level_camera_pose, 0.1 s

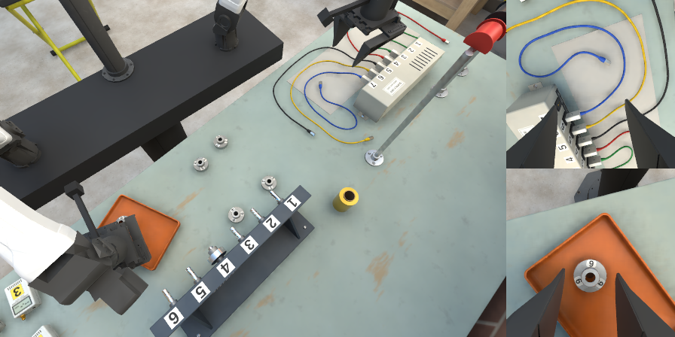R -313 607 132, -16 93 33, 92 1 40, 56. L 218 494 525, 2 100 2, -50 -1 86, 75. Camera 638, -1 92 40, 100 2 0
R422652283484593533592501540056 L554623381502600502450499586075

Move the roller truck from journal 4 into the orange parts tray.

R423648282487594531592499540056 L554624381
